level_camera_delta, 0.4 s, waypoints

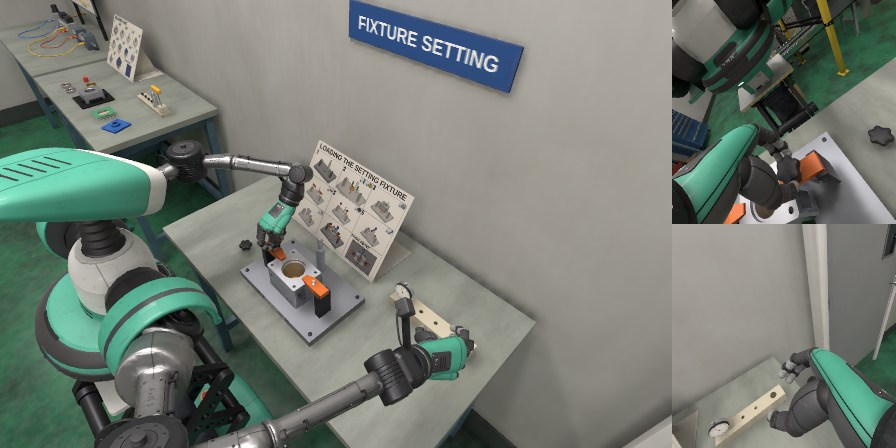R 202 676 412, 10 64 76, 99 -1 -12, 44, tips 15 17 124, 24 76 125, 7 77 125, -10 40 66, -21 39 59. L -179 807 789, 0 100 0, 73 0 69, 33, tips 16 -22 125, 24 -69 125, 6 -69 126, -10 -43 56, -22 -42 51. Base. Camera 963, 0 68 73, 100 0 0

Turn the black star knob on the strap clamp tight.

R499500501500500500501t500501500i500500501m500500500r500500500l500500500 L500500501501500500508t500504500i500494500m500494500r500501501l500500500 B500500500
